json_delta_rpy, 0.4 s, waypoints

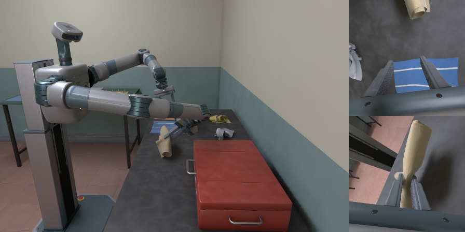R 598 -56 93, -70 27 -66, 71 26 -65, 19. L 599 197 161, 26 -11 -96, -97 0 -26, 65. Base. Camera 685 -1274 625, -4 95 -31, 100 4 -1

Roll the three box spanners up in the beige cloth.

{"right": {"position": {"x": -15.0, "y": -0.6, "z": -15.0}, "rotation": {"roll": -0.3, "pitch": 0.0, "yaw": 0.1}, "grip": 0.09}, "left": {"position": {"x": 0.3, "y": 0.3, "z": -0.2}}, "base": {"forward": 0.0, "left": 0.1, "turn_left": 0.0}}
